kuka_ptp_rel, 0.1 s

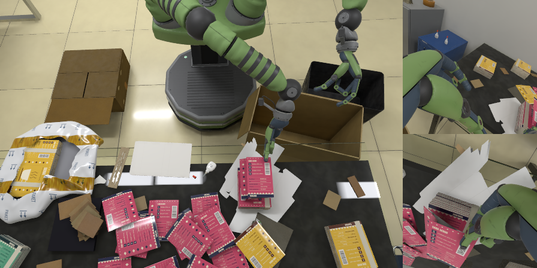R joints -32 86 22 49 88 -65 99, 779 202 117, 95 -28 -14, -14 3 -99, 0, tips 16 40 145, 15 55 145, 6 34 70. L joints 90 21 69 128 -2 -15 19, 597 412 236, 54 -55 -64, -71 -70 0, 48, tips 15 4 144, 15 -85 144, 7 -33 81. Torso joints 395. Camera 1098 14 1035, -42 -5 -91, 0 100 -5

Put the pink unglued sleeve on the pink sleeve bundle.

R: PTP_REL {A1 0.08, A2 0.93, A3 -0.26, A4 -0.46, A5 -0.35, A6 0.45, A7 0.45}
L: GRIP(48.6)
